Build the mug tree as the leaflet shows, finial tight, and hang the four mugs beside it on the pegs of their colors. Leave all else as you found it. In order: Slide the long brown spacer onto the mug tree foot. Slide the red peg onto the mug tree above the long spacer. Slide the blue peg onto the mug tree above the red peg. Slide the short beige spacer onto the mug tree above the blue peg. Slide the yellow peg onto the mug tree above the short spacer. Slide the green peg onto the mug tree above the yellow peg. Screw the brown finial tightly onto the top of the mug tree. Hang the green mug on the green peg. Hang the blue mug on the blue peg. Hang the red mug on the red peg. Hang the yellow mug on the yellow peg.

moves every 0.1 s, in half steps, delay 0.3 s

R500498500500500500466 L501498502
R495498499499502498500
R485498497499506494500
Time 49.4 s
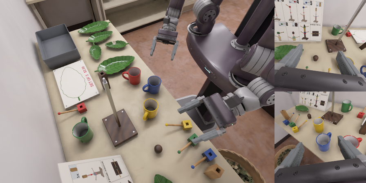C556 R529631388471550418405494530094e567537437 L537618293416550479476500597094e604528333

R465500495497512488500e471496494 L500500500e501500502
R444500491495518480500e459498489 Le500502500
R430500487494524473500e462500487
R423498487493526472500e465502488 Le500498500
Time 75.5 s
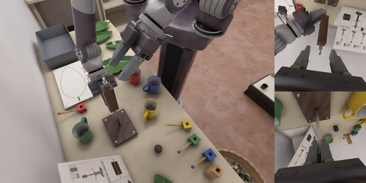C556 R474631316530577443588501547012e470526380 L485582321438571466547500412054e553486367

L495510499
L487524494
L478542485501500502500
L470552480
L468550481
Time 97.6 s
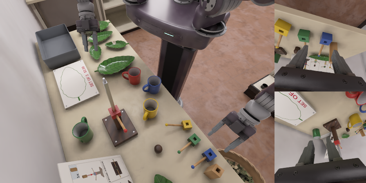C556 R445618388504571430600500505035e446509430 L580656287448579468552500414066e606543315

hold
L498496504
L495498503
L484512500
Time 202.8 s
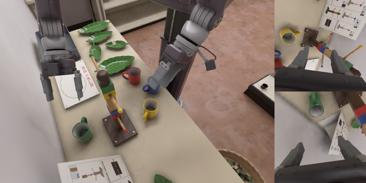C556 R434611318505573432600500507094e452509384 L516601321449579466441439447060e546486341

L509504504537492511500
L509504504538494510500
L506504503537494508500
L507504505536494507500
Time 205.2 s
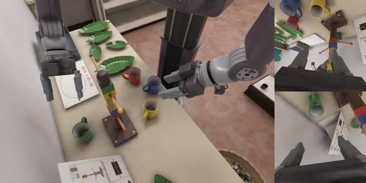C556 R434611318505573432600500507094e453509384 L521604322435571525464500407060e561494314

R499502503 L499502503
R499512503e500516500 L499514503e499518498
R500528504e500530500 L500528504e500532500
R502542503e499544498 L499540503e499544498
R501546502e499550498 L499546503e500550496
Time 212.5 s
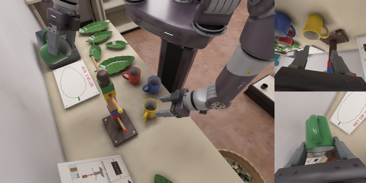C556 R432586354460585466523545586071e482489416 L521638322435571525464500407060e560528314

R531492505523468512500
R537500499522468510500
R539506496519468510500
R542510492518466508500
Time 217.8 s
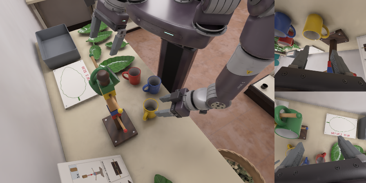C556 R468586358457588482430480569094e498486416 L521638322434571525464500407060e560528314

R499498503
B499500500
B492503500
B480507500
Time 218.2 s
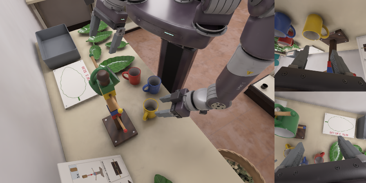C556 R468586359457588483430479569094e497485417 L521638322434571525464500407060e560528314

B466512499
L509494508499500503500 B454516499
B446519499
B442520499
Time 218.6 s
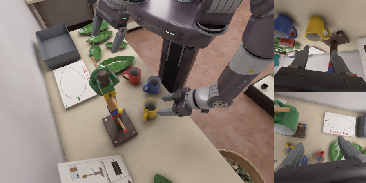C556 R471586361457589483430480569094e501485419 L524639324435571526463500407060e564528316

L499500498 B444519499
B451517499
B460514499
B474510500
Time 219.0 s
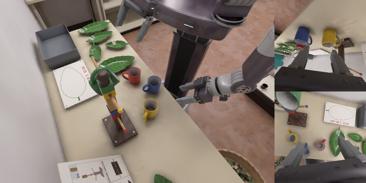C556 R494585374456588483431479569094e520485431 L547638337434571526463499407060e583528327

B488504500
hold
hold
hold
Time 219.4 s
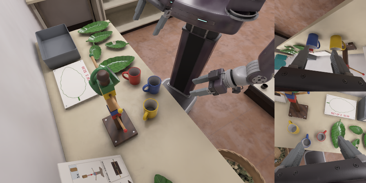C556 R508585382456588483431479569094e536485439 L561638345434570526463499407060e599528336

hold
hold
hold
hold
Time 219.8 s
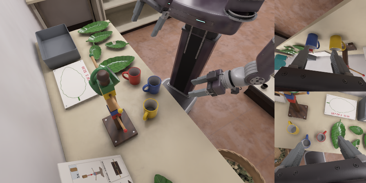C556 R506586381457588483431479569094e536485439 L559638344434571526463500407060e599528336

hold
hold
hold
R502498503498504497500
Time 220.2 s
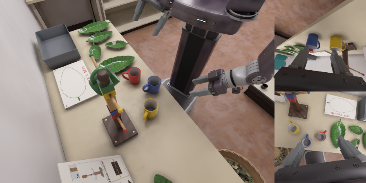C556 R507586382456588483431479569094e537485439 L560638344434571526463499407060e599528336

R502498503496510493500
R502500503493516488500
R502500503491524484500
R504500502491528480500
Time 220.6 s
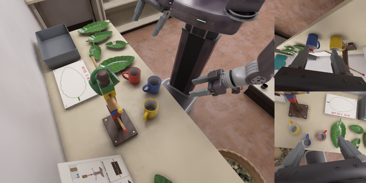C556 R507586381458589483433482572094e536485440 L560638344434571526463499407060e599528336

R504500502490530478500
R504500502490530478500
R505498504490530478500
R504498502491530480500
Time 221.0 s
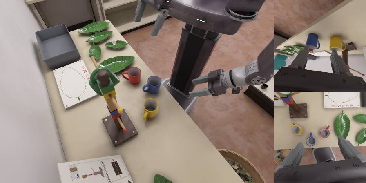C556 R507586381466593484444493582094e535485440 L559638344434571526463500407060e599528336

R504498502489532481500
R504500502489534481500
R504500502491532480500
R502498503492532482500
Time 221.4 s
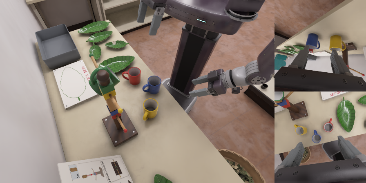C556 R508586381477596483464507593094e533485441 L559638344434571526463500407060e599528336

R501498502490532483500
R501498502490534483500
R504500502493534483500
R504498502493534483500
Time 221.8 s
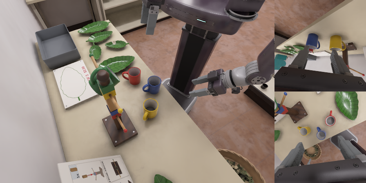C556 R509586381486597481488518598094e532485442 L559638344434571526463500407060e599528336

R503498501491534484500
R501498502491534484500
R501498502494534485500
R501498502494534485500
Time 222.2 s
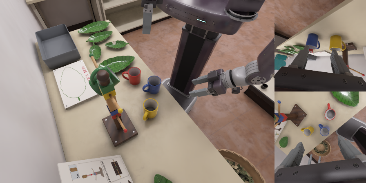C556 R509586381493597477515524596094e531484443 L559638344434571526463500407060e599528336

R501500502492536486500
R501502502492536486500
R503504501493536488500
R504506500493534488500
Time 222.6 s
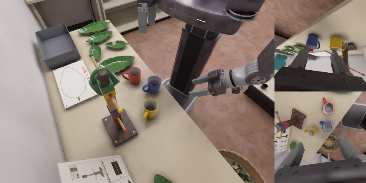C556 R509587381497596473541526587094e530484444 L559638344434571526463500407060e599528336

R504508500493536488500
R504510500493536488500
R505514501493536488500
R507518500494536490500
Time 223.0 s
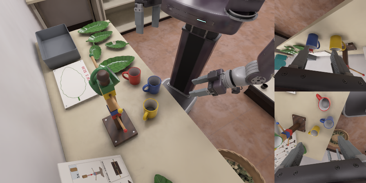C556 R510588380499595468565525572094e530484444 L559638344434571526463500407060e599528336

R507522500494536490500
R509524499494536490500
R509526499494538490500
R511530498493536492500
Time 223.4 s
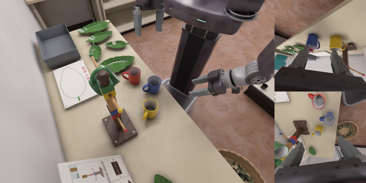C556 R511592379498593464583522551094e529485443 L559638344434571526463500407060e599528336

R512534500493536492500
R512536500493536492500
R513538499493538492500
R513540499494538494500
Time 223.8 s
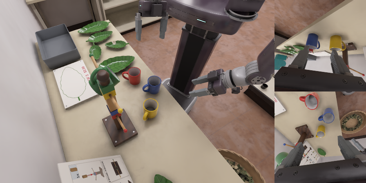C556 R513598378494592461595517526094e529487439 L559638344434571526463500407060e599528336

R513542499494538494500
R515544498494536494500
R515544498493536495500
R513542499493538495500
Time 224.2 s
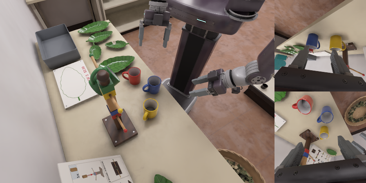C556 R516607377488591460599512498094e531494436 L559638344434571526463500407060e599528336

R513540499494538497500
R514542501495536499500
R515544498493536500500
R513544499493538500500
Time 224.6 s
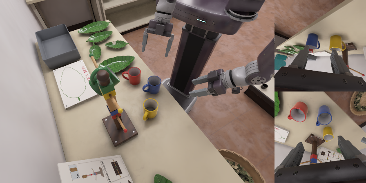C556 R519616376480589460595508470094e535503433 L559638344434571526463500407060e599528336

R513542499493538500500
R513542499493538500500
R514544501492538502500
R514544501492536502500
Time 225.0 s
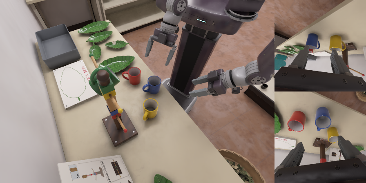C556 R522626375470588463583505445094e539512427 L559638344434571526463500407060e599528336

R514542501492536502500
R512540500493536504500
R512538500495532503500
R510528501497524502500
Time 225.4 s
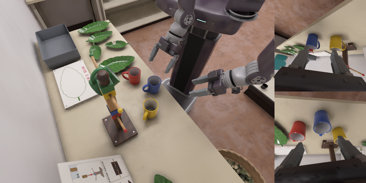C556 R525636374460586468565502424094e545521419 L559638344434571526463500407060e599528336

R506518503497516502500
hold
hold
hold
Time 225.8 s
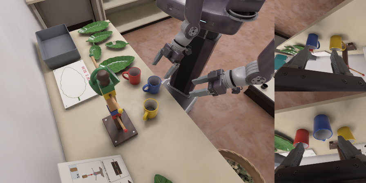C556 R528643374452584475547501412094e551529413 L559638344434571526463500407060e599528336

hold
hold
hold
R498500501
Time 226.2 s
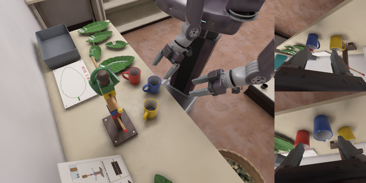C556 R528644374451584475545500411094e551531412 L559638344434571526463500407060e599528336

hold
R499498503
hold
R501502502
R495516491
R489534481499498498500
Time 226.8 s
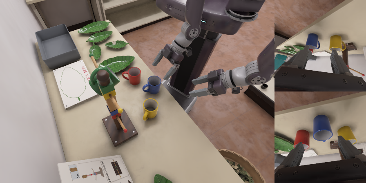C556 R528644374451584475546500411094e551531412 L559638344434571526463500407060e599528336

R481548476499496498500
R475554480
R475548485
R481536490
